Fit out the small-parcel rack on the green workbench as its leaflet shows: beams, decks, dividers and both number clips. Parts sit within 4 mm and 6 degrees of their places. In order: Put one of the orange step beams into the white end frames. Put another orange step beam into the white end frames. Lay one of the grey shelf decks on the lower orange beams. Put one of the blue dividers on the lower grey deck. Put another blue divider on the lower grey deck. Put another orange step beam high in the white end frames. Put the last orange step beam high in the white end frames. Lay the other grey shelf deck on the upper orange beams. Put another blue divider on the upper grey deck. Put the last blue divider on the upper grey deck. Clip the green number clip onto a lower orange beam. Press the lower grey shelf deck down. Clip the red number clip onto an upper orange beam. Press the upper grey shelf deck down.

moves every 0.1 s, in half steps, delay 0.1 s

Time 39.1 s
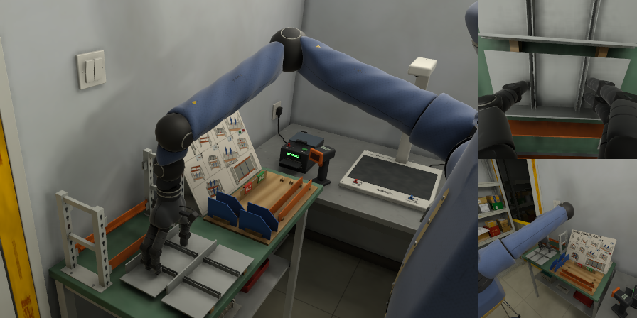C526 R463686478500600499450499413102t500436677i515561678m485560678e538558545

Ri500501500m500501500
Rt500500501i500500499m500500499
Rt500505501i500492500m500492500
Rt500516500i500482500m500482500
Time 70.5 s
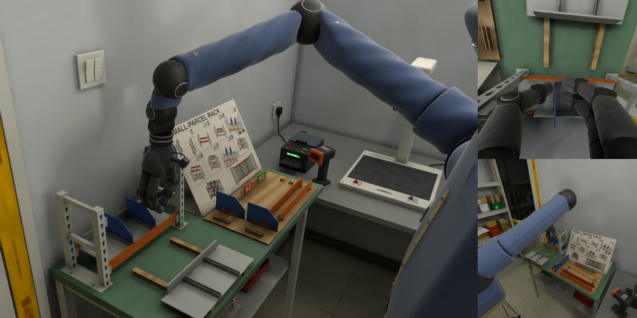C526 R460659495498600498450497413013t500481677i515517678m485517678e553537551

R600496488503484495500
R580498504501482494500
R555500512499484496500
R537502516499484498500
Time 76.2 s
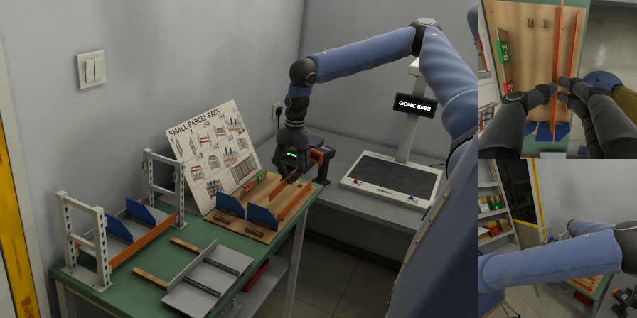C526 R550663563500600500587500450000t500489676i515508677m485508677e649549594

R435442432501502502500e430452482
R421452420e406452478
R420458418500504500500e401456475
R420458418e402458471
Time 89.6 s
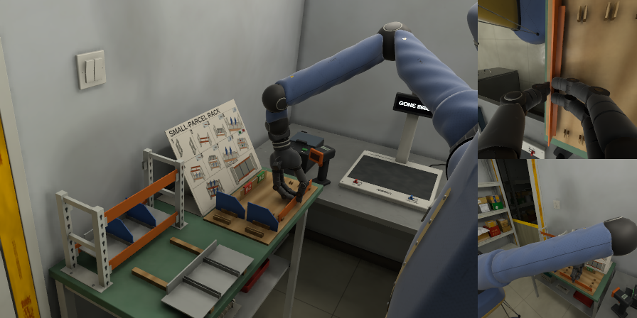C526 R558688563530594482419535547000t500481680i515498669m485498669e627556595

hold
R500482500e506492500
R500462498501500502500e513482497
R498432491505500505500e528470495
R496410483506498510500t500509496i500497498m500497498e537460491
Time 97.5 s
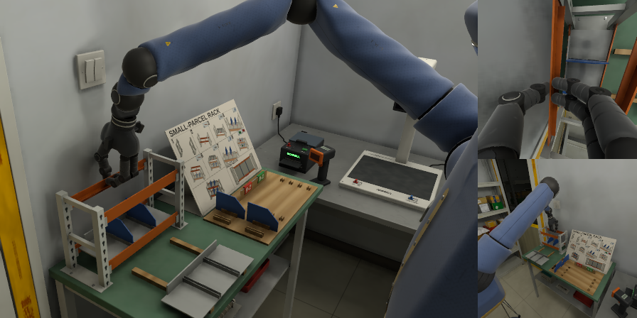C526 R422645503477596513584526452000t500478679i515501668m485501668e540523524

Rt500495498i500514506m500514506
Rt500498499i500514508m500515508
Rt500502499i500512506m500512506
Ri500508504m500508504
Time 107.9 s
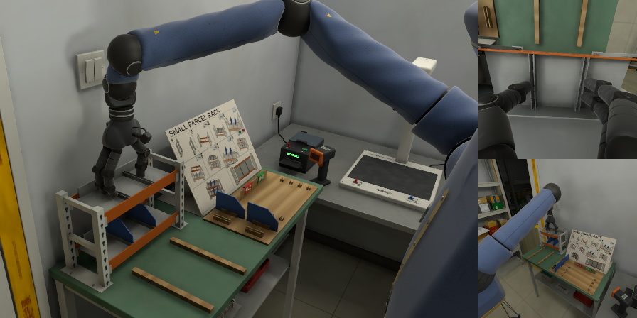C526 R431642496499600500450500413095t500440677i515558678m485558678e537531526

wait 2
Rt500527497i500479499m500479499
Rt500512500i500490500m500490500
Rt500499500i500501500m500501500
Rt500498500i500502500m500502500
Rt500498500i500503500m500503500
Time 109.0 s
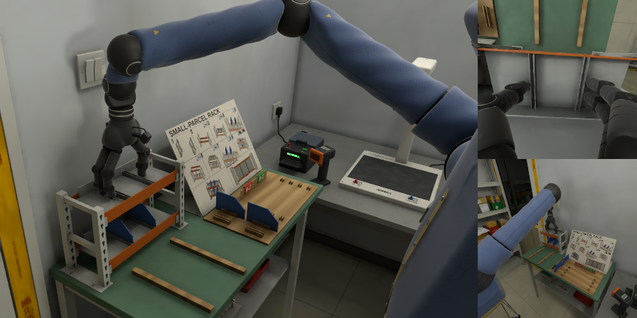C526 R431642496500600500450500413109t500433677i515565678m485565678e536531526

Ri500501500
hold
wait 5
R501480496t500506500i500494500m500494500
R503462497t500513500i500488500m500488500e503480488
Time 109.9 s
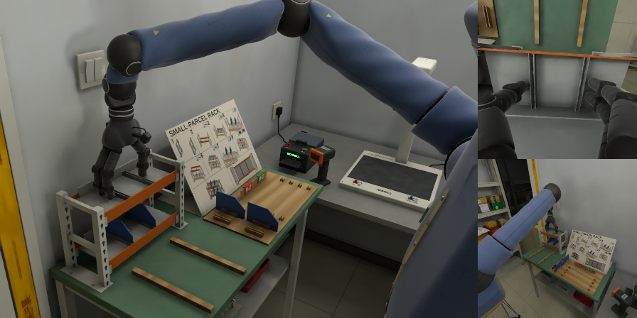C526 R431641496500600500450500413110t500433677i515565678m485565678e537531526

R511444497i500488500m500488500
R526436496i500488500m500488500
R550448498t500504500i500488500m500488500
R576468501t500504500i500488500m500488500
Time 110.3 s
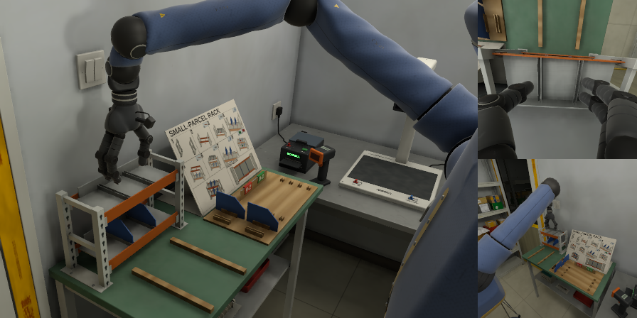C526 R437629496499600500450500413083t500445677i515550678m485550678e543523528

R600486505t500506500i500488500m500488500e566468556
R614496513t500510500i500488500m500488500e579456553
R618510524t500511500i500488500m500488500e581472564
R612524539t500512500i500488500m500488500e577498579
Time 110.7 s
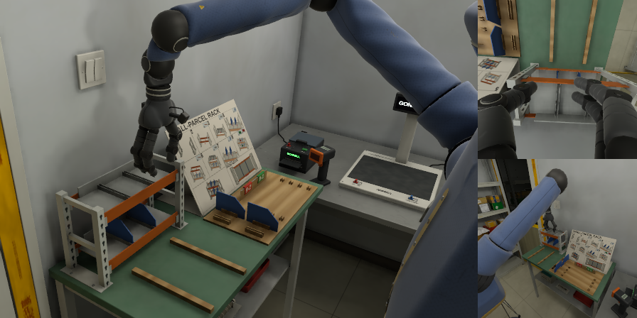C526 R460629500498600501450500413059t500454677i515536678m485535678e560514541

R597540558496500499500t500512500i500488500m500488500e571520584
R583550571t500512500i500488500m500488500e567538585
R575556577t500513500i500489500m500489500e563552586
R569554577498500500500t500513500i500494500m500494500e563550578
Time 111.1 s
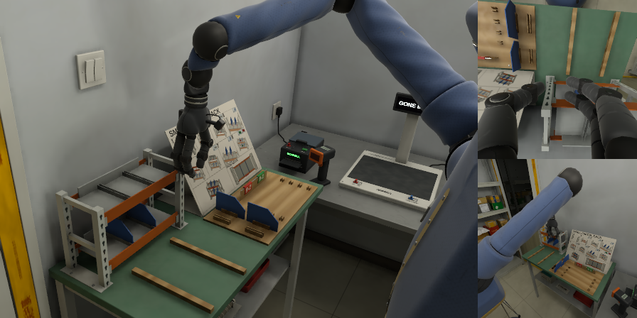C526 R477638512498600499450498413034t500467677i515523678m485523678e573518555

R569554577498500500500t500506500i500499500m500499500e567544571
R569556576498500500500t500506498i500493498m500493498e570544565
R566560575498500501500t500503500i500498500m500498500e568544559
R559564567t500506499i500496499m500496499e561546553
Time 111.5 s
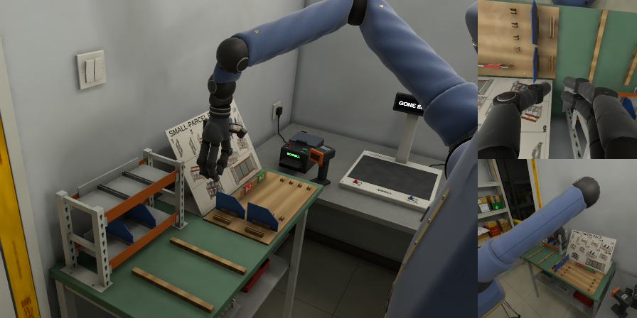C526 R494652532497600496450496413015t500478676i515516677m485516677e592530574

R546566553t500512496i500493497m500493497e541546541
R532568537500500500500t500501500i500500501m500501500e525546533
R518554519t500498501i500503501
R509536504m500505502e502536517
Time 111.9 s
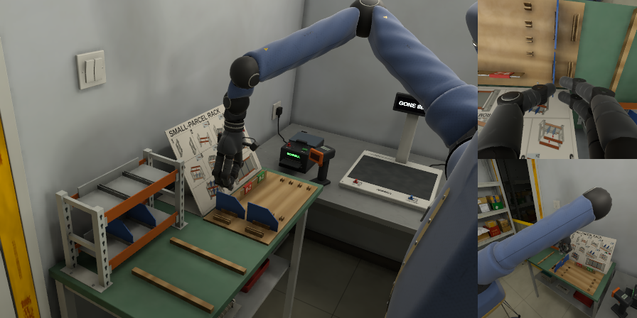C526 R501667541497600495450495413010t500483675i515515678m485515677e598539581

R504520499e500534515
Re500518508
R500498498
hold
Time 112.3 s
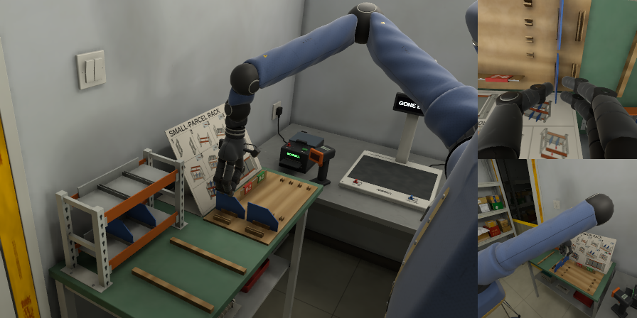C526 R502670541497600496450495413013t500481676i515517678m485517678e598542583

hold
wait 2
R500506498
R500516498
R500524498
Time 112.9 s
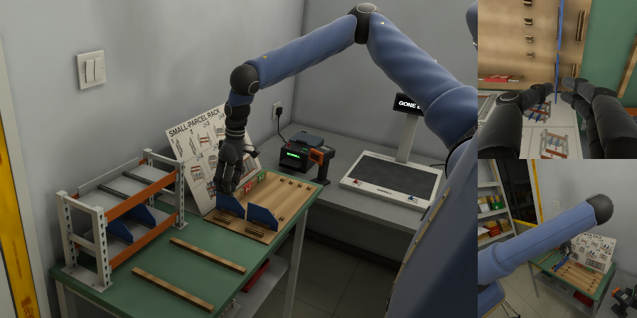C526 R502672541497600496450495413013t500481676i515517678m485517678e597543583

R501526496
R501524496
R500518498
hold
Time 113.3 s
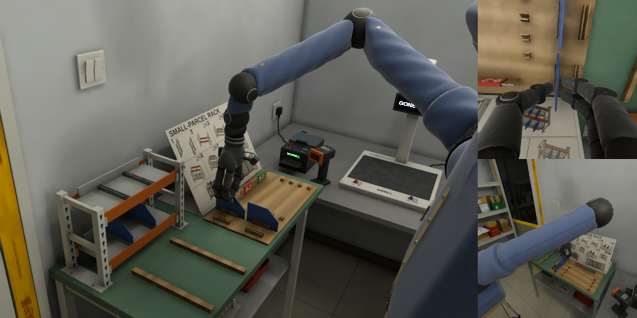C526 R502677541497600496450495413013t500481676i515517678m485517678e596546584

hold
hold
R501498496t500504500i500495500m500495500
hold
Rt500504500m500495500
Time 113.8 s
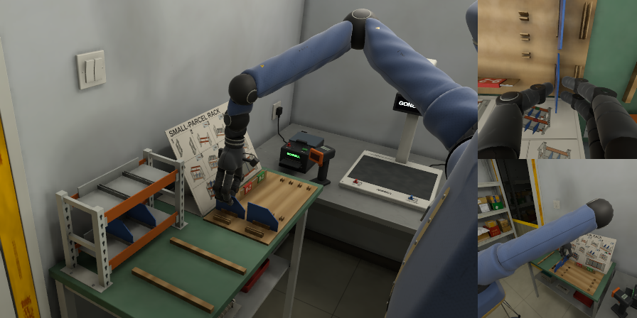C526 R502678541497600496450495413010t500483676i515515678m485515678e596547584

Rt500504500i500495500m500495500
Rt500504500i500495500m500495500
Rt500504500i500495500m500495500
Rt500503499i500497499m500497499
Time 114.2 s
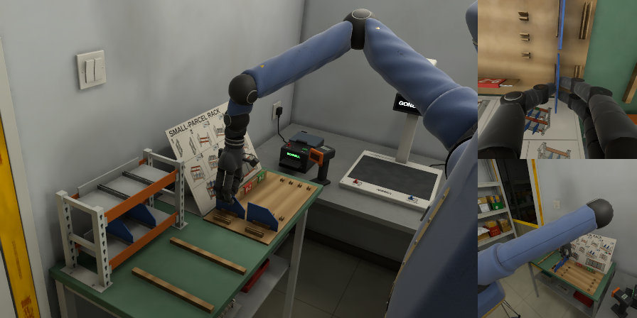C526 R502678541497600496450495413000t500487677i515510678m485510679e596547584

Rt500513494i500491495m500490495
Rt500522488i500484491m500483491
Rt500525486i500482490m500481490
Ri500481492
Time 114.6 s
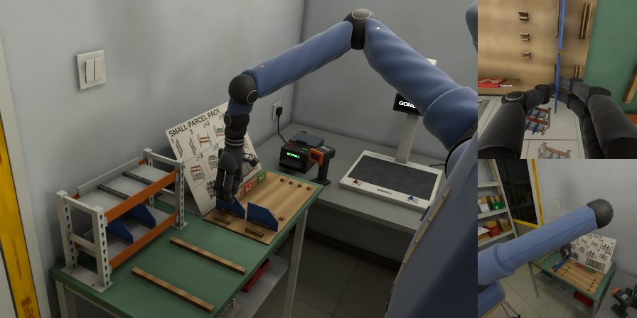C526 R502678541497600496450495413000t500489676i515509677m485508677e596547584

R500498498i500482492m500481491
hold
hold
R500488498
R501470496e507486498
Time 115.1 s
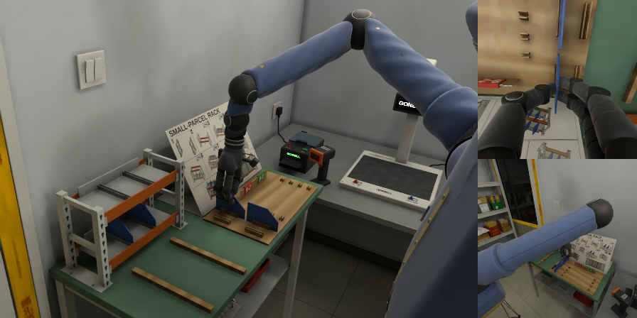C526 R502678541497600496450495413000t500489675i515508677m485508677e596547584

R501446494e514474495
R501420494498500500500e522462493
R502400490e527456492
R502386486498500501500e528452488
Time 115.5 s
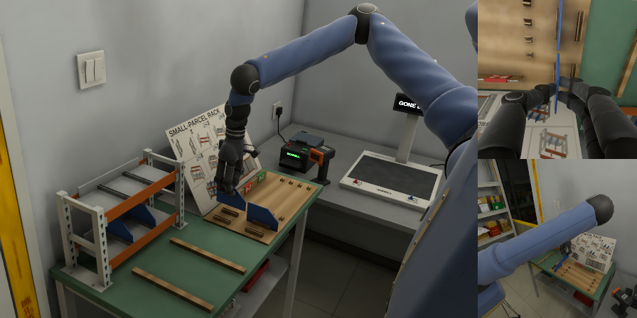C526 R502667541497600495450494413000t500489675i515509677m485508677e599541583

R493390471e513450481
R480404449e487452472
R465420427e462458463
R456428412e447460458
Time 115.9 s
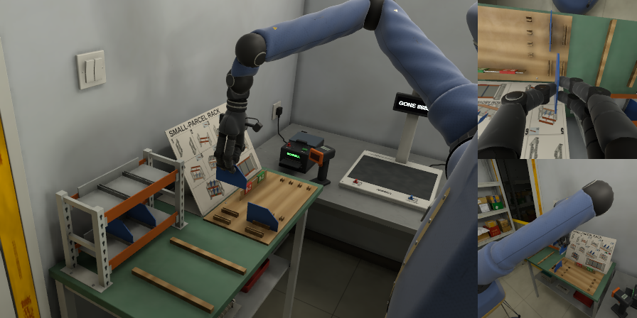C526 R499643533496600494450493414000t500489675i515508677m485508677e599527576

R450432403e440462452
R449434400e437464447
R442444403e432470443
R432454402e423476439
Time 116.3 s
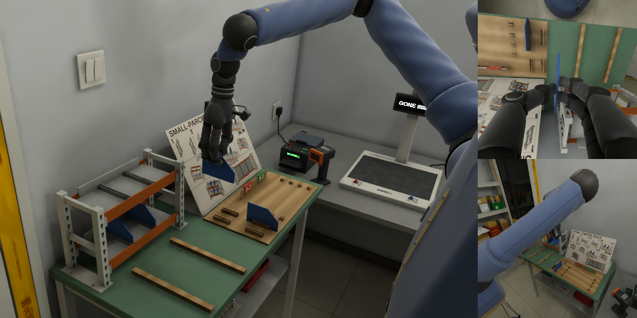C526 R488629513496600494450493414000t500489675i515509677m485508677e585519564

R423470404e415486435
R415482406e410496432
R412492409e411504430
R409496413e410508425
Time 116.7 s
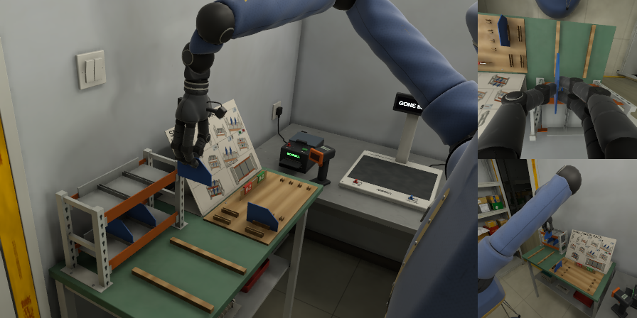C526 R470623493497600494450493414000t500489675i515508677m485508677e566516547

R406500424e416512425
R404500447e423516429
R406502474e433520438
R409504500e443522446
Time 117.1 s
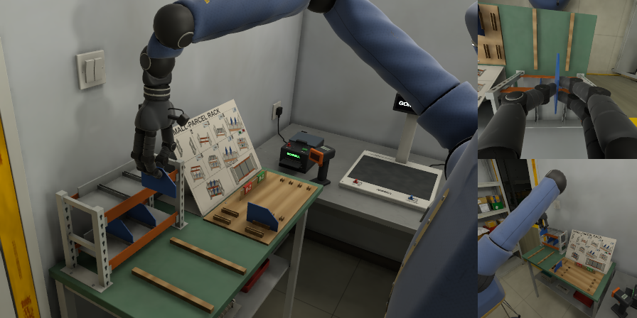C526 R452624479497600494450493413000t500489675i515508677m485508677e552517534

R417504518e452524455
R426504531e458524461
R441504530500502502500e467522469
R457502524
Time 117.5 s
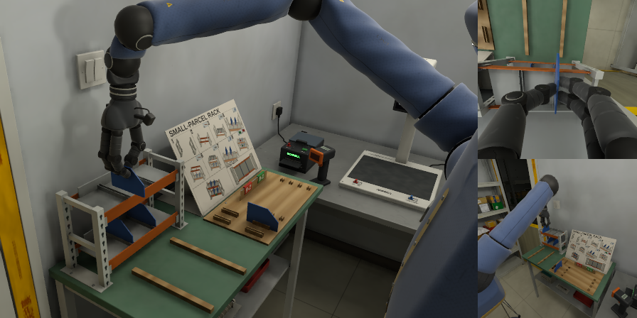C526 R432625483497600494450493414000t500489675i515508677m485508677e539522521

R475500516501500502500
R490498508
hold
hold
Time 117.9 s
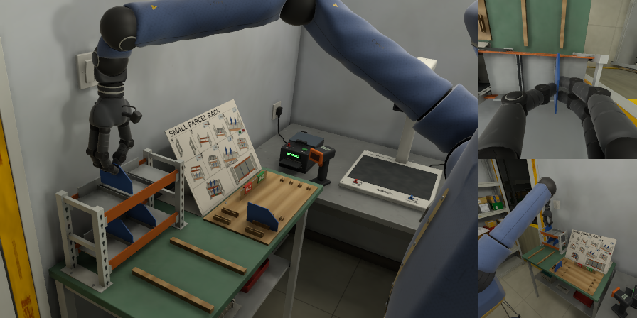C526 R427626486497600493450493414000t500489675i515508677m485508677e538523519

hold
hold
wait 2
R500500498
R496502499501498502500
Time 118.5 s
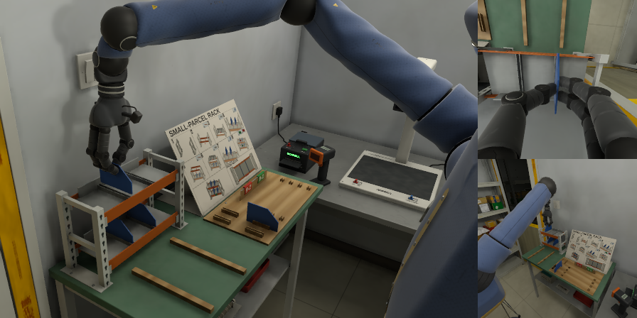C526 R427626486496600494450493414000t500489675i515508677m485508677e538523519

R494504500
R492504500
R494506499500498500500
R499508498
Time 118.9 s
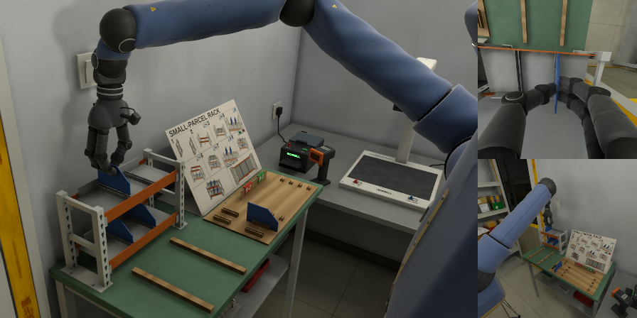C526 R425627487496600494451493413000t500489675i515508677m485508677e537524519

R500508498
R502508499
R503508497
R501508496
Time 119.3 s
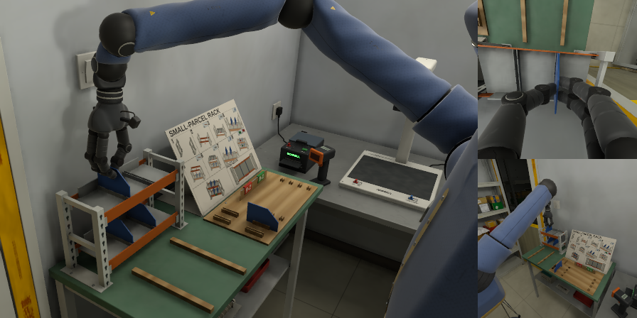C526 R425630487496600494452492413000t500489675i515509677m485508677e536526520

R501508496
R501508496
hold
hold
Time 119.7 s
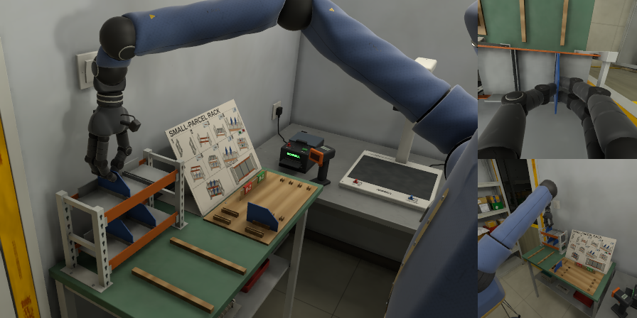C526 R425631487495600494452492413000t500489675i515509677m485508677e536526520

Rt500516492i500488494m500487494
R501498496t500504499i500497499m500497499
R501496496t500499500i500501500m500501500
Rt500498500i500502500m500502500
Rt500497500i500503500m500503500
Rt500495500i500506500m500506500
Rt500494500i500506500m500506500
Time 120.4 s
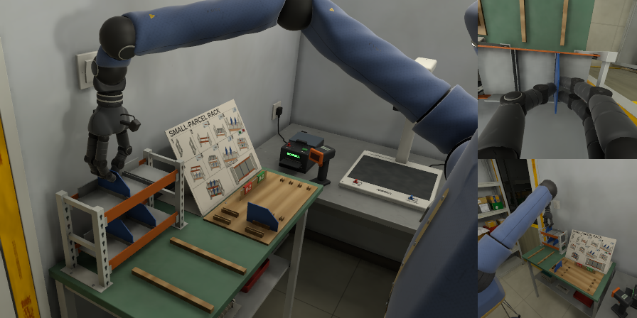C526 R425631487496600494452493413002t500486676i515511678m485511678e536526520

Rt500497500m500505500
R503494497
R506482493
R515468491
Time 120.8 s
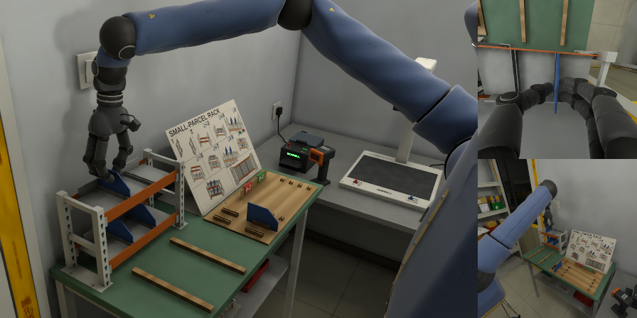C526 R425630486496600494452492413013t500482676i515517678m485517678e536526520

R531458493502502500500t500499500
R549460500502502499500e528468513
R573474514505500495500
R593490526508502494500
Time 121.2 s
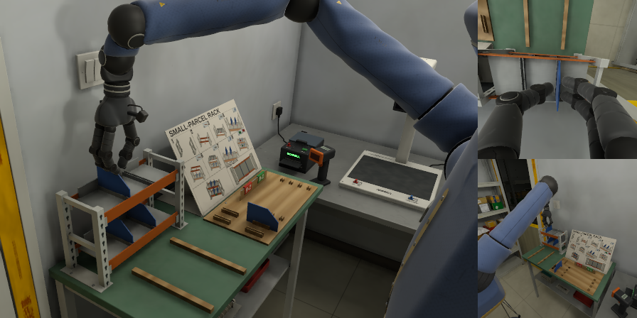C526 R431624486495600495451493413014t500481676i515517678m485517678e541520523

R605508535506502493500
R609520540e562494574
R609532542501500496500
R609540542
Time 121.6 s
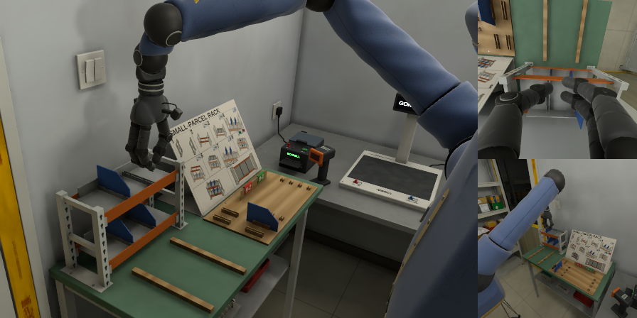C526 R456626495498600499450498413014t500481676i515517678m485517678e559516541

R607544544
R604546545498500500500e574524581
R605548543e577524577
R607548544498500500500e578530576
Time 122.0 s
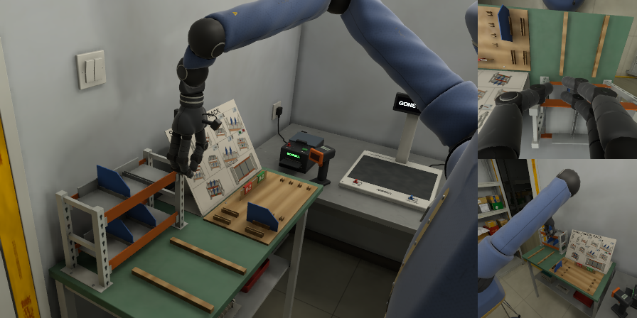C526 R476634504498600499450498413014t500481676i515517678m485517678e571519555

R605546543e581532572
R604546545498500500500e582534566
R604546545e587536565
R603546543498500500500e588540562
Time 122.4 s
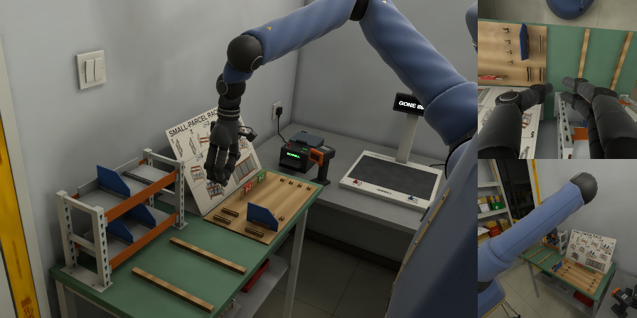C526 R502647515497600497450496414014t500481676i515517678m485517678e595527574

R597552541e583544554
R588556537498500500500e575546546
R569562528
R547562518
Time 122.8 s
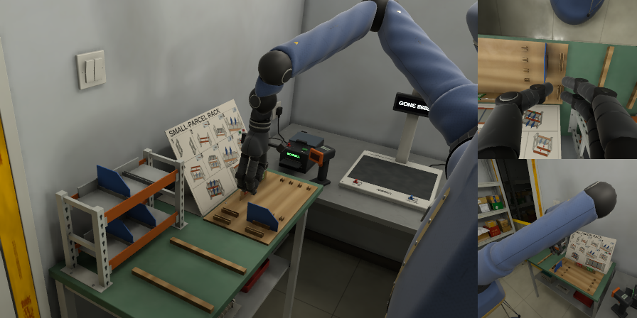C526 R520657523497600496450495414014t500481676i515517678m485517678e608534582

R527554509
R510536502
R504518499
hold
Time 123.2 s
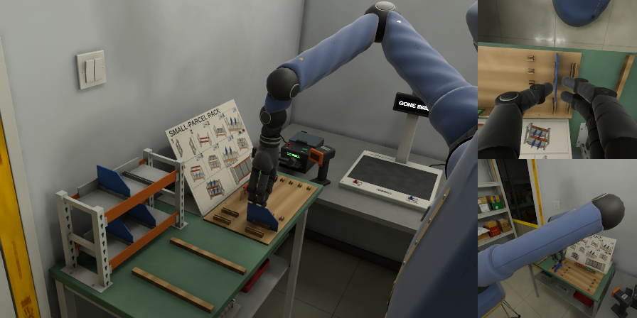C526 R527670526497600496450495414014t500481676i515517678m485517678e612542587

hold
hold
hold
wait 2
R501514496e497510503
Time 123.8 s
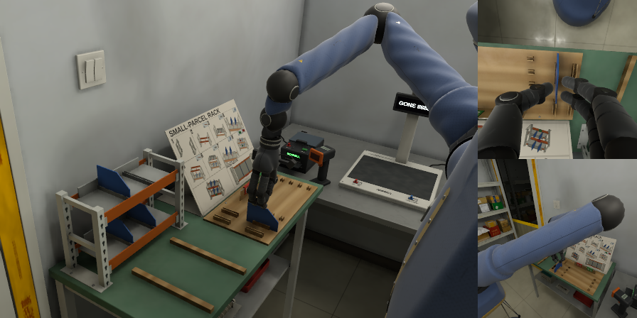C526 R527670526497600496450495414014t500481676i515517678m485517678e612542587

R501528496e493516504
R499534498e494522509
R498528500e494520507
R500516498
